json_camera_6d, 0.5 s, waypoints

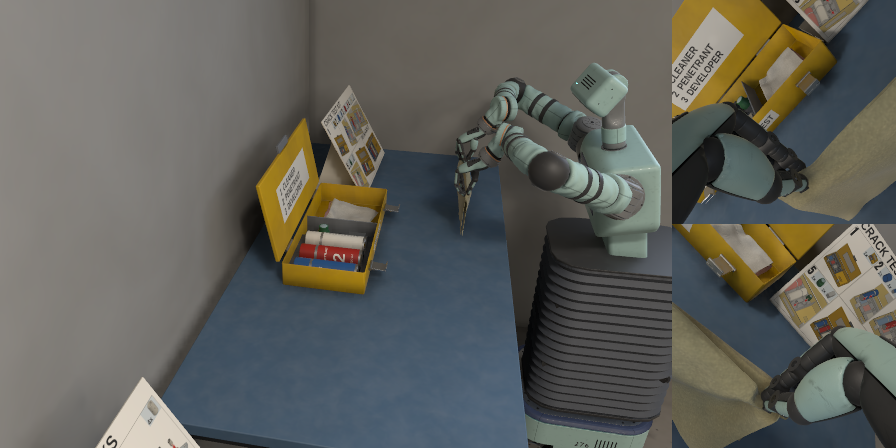R 417 -206 2000, -1 87 49, -98 -10 16, 0, tips 12 35 104, 18 37 104, 3 42 105. L 375 -95 1802, -2 87 48, 98 11 -15, 0, tips 13 -31 105, 18 -42 106, 3 -40 105. Base. Camera 946, 2 -87 -49
{"right": {"position": [0.417, -0.206, 2.000], "rotation": [-0.187, 0.475, -0.860, -0.982, -0.104, 0.156], "gripper": 0.000, "thumb": [0.012, 0.035, 0.104], "index": [0.018, 0.037, 0.104], "middle": [0.003, 0.042, 0.105]}, "left": {"position": [0.375, -0.095, 1.802], "rotation": [0.184, -0.473, 0.862, 0.983, 0.108, -0.151], "gripper": 0.000, "thumb": [0.013, -0.031, 0.105], "index": [0.018, -0.042, 0.106], "middle": [0.003, -0.040, 0.105]}, "base": [0.000, 0.000, 0.000]}

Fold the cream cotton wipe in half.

{"right": {"position": [0.392, -0.181, 2.019], "rotation": [-0.181, 0.478, -0.860, -0.983, -0.051, 0.178], "gripper": 0.000, "thumb": [0.017, 0.066, 0.086], "index": [0.015, 0.020, 0.094], "middle": [0.004, 0.030, 0.099]}, "left": {"position": [0.349, -0.070, 1.821], "rotation": [0.185, -0.477, 0.859, 0.982, 0.053, -0.182], "gripper": 0.000, "thumb": [0.017, -0.066, 0.086], "index": [0.015, -0.019, 0.092], "middle": [0.004, -0.031, 0.099]}, "base": [0.000, 0.000, 0.000]}
